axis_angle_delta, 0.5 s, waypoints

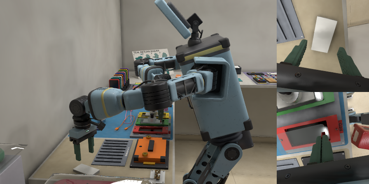R 243 56 949, 6 -11 -99, -100 -1 -5, 1. L 533 465 935, 0 0 -100, 42 91 0, 66. Base. Camera 170 1473 1486, 13 -95 -27, -99 -13 -2

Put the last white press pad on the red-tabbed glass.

right position: 0.0 -0.1 -3.6; rotation: 0.59 -0.80 -0.02 0.1; gripper: 0.3
left position: 0.0 0.0 0.0
base: 0.0 0.0 0.0
